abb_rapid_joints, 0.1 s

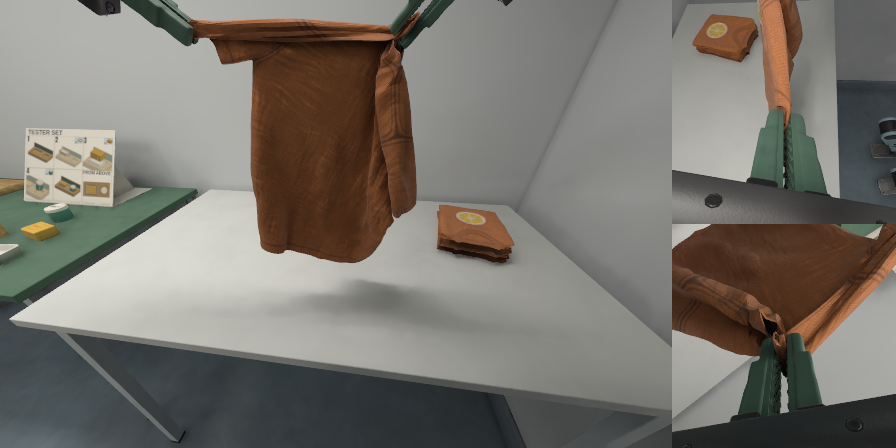R joints 156 25 -68 67 -71 86 -117, 576 -80 1269, 41 60 -69, -2 76 65, 7. L joints 160 27 -85 40 -35 101 -70, 579 176 1269, 3 -79 -61, -95 18 -27, 4. Torso joints 288. Base. Head 0 31. Camera 240 0 1212, 85 0 -52, 0 -100 0
T_ROB_R: MoveAbsJ [156.3,25.4,-67.6,67.4,-70.8,85.9,-116.5], vmax, fine, tool0;
T_ROB_R: g_MoveTo 7.0;
T_ROB_L: MoveAbsJ [160.1,27.2,-85.0,39.8,-34.6,100.6,-70.1], vmax, fine, tool0;
T_ROB_L: g_MoveTo 3.5;
Set_torso [288.2];
Set_base [0.0,0.0,0.0];
Set_head [0.0,31.3];

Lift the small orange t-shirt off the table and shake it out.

T_ROB_R: MoveAbsJ [156.8,25.8,-68.0,67.0,-71.5,86.6,-116.1], vmax, fine, tool0;
T_ROB_R: g_MoveTo 7.2;
T_ROB_L: MoveAbsJ [160.4,27.0,-85.2,38.2,-35.0,102.0,-70.5], vmax, fine, tool0;
T_ROB_L: g_MoveTo 2.5;
